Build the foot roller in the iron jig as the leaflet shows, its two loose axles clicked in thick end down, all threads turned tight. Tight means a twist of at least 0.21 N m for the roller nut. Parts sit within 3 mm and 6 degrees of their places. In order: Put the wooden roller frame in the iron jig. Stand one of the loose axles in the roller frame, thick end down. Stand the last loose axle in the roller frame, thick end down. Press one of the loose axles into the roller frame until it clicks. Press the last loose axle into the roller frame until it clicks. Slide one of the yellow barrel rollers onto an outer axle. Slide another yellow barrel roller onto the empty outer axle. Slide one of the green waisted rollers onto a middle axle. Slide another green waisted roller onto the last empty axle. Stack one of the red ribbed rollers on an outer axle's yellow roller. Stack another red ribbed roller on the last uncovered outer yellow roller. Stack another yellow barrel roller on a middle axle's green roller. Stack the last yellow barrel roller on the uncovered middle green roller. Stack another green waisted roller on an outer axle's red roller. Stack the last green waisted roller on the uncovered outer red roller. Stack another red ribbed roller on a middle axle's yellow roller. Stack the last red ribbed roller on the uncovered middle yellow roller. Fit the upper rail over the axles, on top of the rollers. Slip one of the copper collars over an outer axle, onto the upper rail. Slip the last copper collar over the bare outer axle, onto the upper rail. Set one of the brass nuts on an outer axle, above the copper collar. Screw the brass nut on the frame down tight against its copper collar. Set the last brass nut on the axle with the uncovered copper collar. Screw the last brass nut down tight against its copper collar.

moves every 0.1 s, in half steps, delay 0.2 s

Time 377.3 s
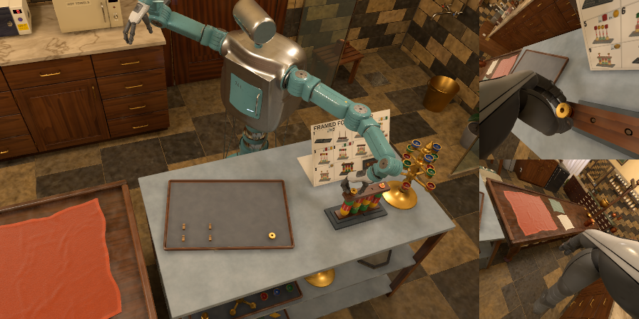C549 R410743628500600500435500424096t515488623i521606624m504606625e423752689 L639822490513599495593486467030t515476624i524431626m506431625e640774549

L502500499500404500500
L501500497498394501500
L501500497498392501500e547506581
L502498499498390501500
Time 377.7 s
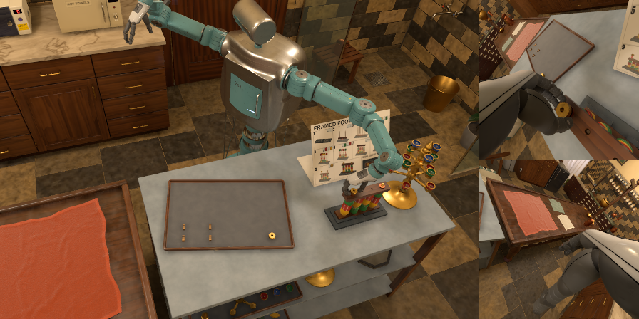C549 R410743628500600500435500424096t515488623i521606624m504606625e423752689 L639823490514599504595485528030t515475624i524431626m506431625e650775561

L502498499498390501500
L502498499498392501500e521484553
L502500499499394503500
L502500499499394503500
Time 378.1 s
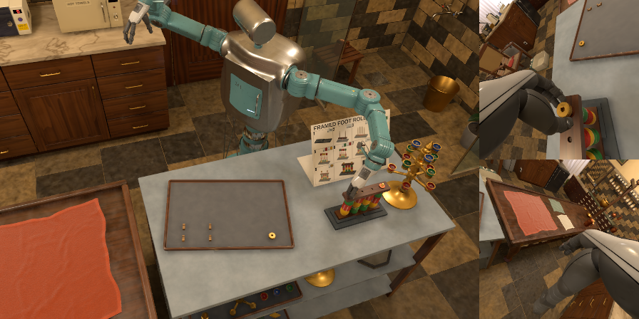C549 R410743628500600500435500424096t515488623i521606624m504606625e423753689 L639822490506599513537486592030t515475624i524431626m506431625e657773575

L503500501500396500500e501478504
L503500501500394500500
L502500499498392501500
L502500499498390501500
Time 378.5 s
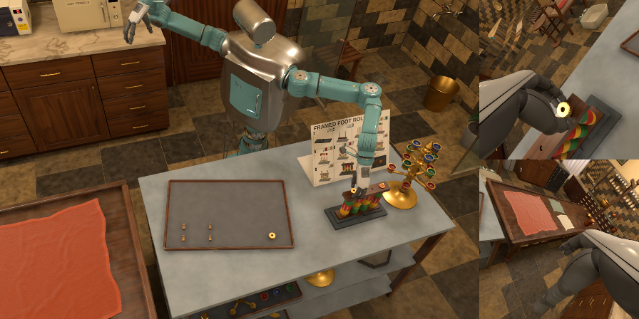C549 R410743628500600500435500424096t515488623i521606624m504606625e423752689 L640822490496599514471486595030t515475624i524431626m506431625e657768577

L501500502500390500500e479508447
L501500502500392500500
L501500502500392500500
L499502503500390500500
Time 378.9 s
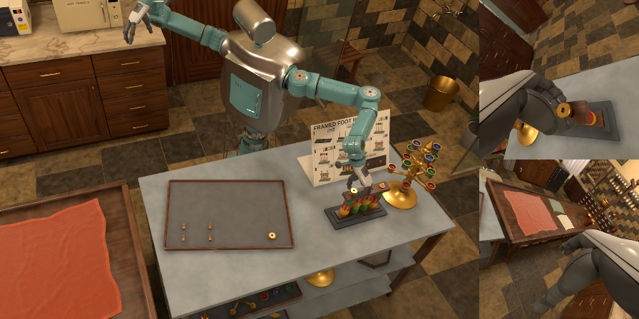C549 R410743628500600500435500424096t515488623i521606624m504606625e423752689 L640822490487599505408486536030t515475624i524431626m506431625e653769566

L499500503500408500500
L498500501500450500500
L500500500502484499500
hold
